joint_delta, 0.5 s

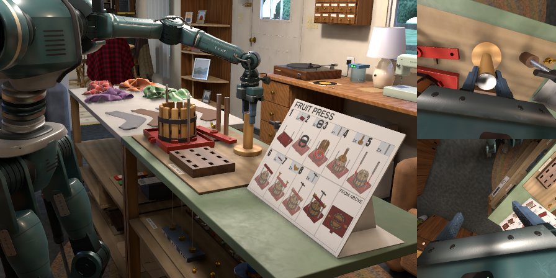R joints -23 135 52 99 -46 99 -138, 382 -250 520, 0 0 -100, 0 100 0, 110. L joints 86 48 -111 50 -77 70 41, 558 460 136, 0 0 -100, 64 -76 0, 36. Torso joints 485. Base. Camera 797 -1127 519, -23 93 -28, 97 24 1

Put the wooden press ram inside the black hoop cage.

R501499500501500500500500 L581547504577479567531465 B500500500
